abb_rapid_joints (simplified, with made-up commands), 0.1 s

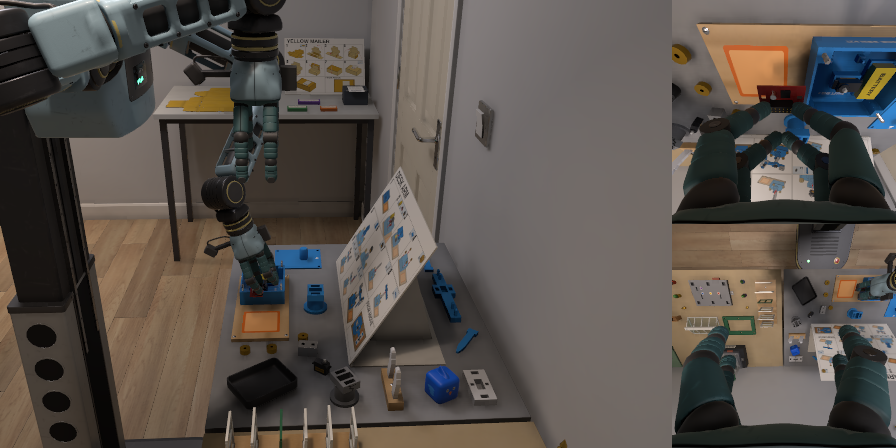R joints 1 97 19 128 -73 101 130, 343 -337 1291, 0 0 -100, 0 100 0, 112, tips 19 -66 131, 19 66 131, -19 66 131, -19 -66 131. L joints 70 2 -134 97 -144 62 -144, 332 2 890, 36 -1 -93, 0 100 -1, 19, tips 19 15 131, 19 -20 131, -19 -8 129, -19 4 129. Torso joints 918. Base. Camera 387 -1146 1572, 7 90 -43, 100 -7 2
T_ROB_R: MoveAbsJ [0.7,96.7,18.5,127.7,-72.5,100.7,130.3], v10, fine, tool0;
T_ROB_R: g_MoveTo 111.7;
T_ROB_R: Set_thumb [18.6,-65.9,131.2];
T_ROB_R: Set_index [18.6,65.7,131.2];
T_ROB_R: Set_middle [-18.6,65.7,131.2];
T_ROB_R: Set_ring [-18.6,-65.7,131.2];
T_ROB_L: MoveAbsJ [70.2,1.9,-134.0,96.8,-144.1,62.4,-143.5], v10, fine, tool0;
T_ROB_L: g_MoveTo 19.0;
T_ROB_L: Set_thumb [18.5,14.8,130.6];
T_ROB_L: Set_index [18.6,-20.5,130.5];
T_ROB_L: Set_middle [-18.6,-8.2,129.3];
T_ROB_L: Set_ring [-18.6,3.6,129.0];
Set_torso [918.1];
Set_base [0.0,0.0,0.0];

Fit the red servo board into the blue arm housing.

T_ROB_R: MoveAbsJ [0.9,96.4,18.5,127.6,-72.7,101.1,130.3], v20, fine, tool0;
T_ROB_L: MoveAbsJ [71.1,11.2,-139.5,105.3,-152.9,61.7,-138.8], v400, fine, tool0;
T_ROB_L: g_MoveTo 3.6;
T_ROB_L: Set_thumb [18.5,3.8,126.6];
T_ROB_L: Set_index [18.6,-1.5,123.5];
T_ROB_L: Set_middle [-18.6,5.8,122.3];
T_ROB_L: Set_ring [-18.6,-10.4,122.0];
Set_base [-0.1,0.0,0.0];
